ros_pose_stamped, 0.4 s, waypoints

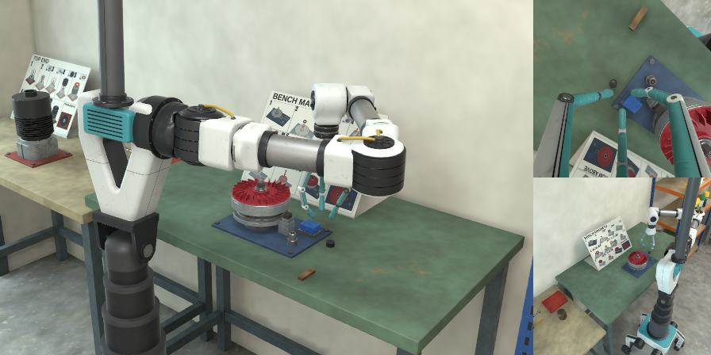R 343 -353 90, 0 0 -100, 2 100 0, 39, tips 0 -26 199, 23 13 199, -22 13 199. Base. Camera -994 -1008 791, 79 48 -38, 53 -85 1
pose: {position: {x: 0.3433, y: -0.3526, z: 0.0896}, orientation: {x: -0.012, y: -1.000, z: -0.001, w: 0.002}}
gripper: {position: 0.0393}
thumb: {thumb_x: 0.0000, thumb_y: -0.0263, thumb_z: 0.1995}
index: {index_x: 0.0226, index_y: 0.0129, index_z: 0.1993}
middle: {middle_x: -0.0221, middle_y: 0.0133, middle_z: 0.1993}
base: {forward: 0.0000, left: 0.0000, turn_left: 0.000}

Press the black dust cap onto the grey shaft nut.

pose: {position: {x: 0.3421, y: -0.3792, z: 0.0319}, orientation: {x: -0.020, y: -1.000, z: 0.002, w: 0.000}}
gripper: {position: 0.0390}
thumb: {thumb_x: 0.0000, thumb_y: -0.0264, thumb_z: 0.1995}
index: {index_x: 0.0226, index_y: 0.0121, index_z: 0.1992}
middle: {middle_x: -0.0223, middle_y: 0.0133, middle_z: 0.1993}
base: {forward: 0.0001, left: 0.0000, turn_left: 0.000}
